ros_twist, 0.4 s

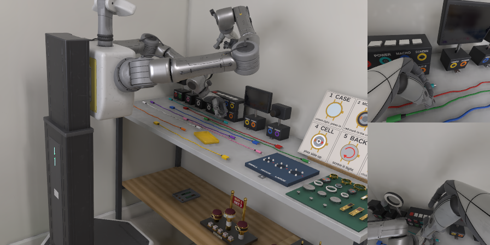R 644 -79 390, 4 58 -81, 100 -7 0, 14, tips 16 30 122, 18 72 123, 7 47 80, -11 44 71. L 678 -97 34, -10 -58 -81, -99 -2 14, 0, tips 18 -41 123, 20 -54 122, 7 -48 73, -11 -44 66. Base. Camera -730 -1476 655, 61 73 -32, 78 -62 6

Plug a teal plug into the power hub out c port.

right_twist: {linear: {x: -0.001, y: 0.000, z: 0.001}, angular: {x: 0.00, y: 0.00, z: 0.00}}
right_gripper: {position: 0.014}
right_thumb: {thumb_x: 0.000, thumb_y: 0.000, thumb_z: 0.000}
right_index: {index_x: 0.000, index_y: 0.000, index_z: 0.000}
right_middle: {middle_x: 0.000, middle_y: 0.000, middle_z: 0.000}
right_ring: {ring_x: 0.000, ring_y: 0.000, ring_z: 0.000}
left_twist: {linear: {x: -0.133, y: 0.033, z: -0.001}, angular: {x: 0.02, y: -0.17, z: 0.00}}
left_gripper: {position: 0.000}
left_thumb: {thumb_x: 0.000, thumb_y: 0.000, thumb_z: 0.000}
left_index: {index_x: 0.000, index_y: 0.000, index_z: 0.000}
left_middle: {middle_x: 0.000, middle_y: 0.000, middle_z: 0.000}
left_ring: {ring_x: 0.000, ring_y: 0.000, ring_z: 0.000}
cmd_vel: {linear: {x: 0.000, y: 0.000}, angular: {z: 0.000}}
